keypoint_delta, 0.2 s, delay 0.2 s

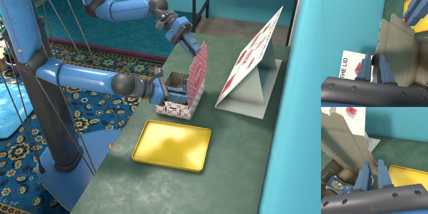R 36 809 962, 89 42 18, 20 0 -98, 18. L 87 703 1090, 57 48 -67, -49 85 19, 18. Base. Camera 956, -4 66 75, 100 5 0

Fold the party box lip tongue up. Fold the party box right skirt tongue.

R501499490492502514497502515 L503490499489511502493514501 B500500500
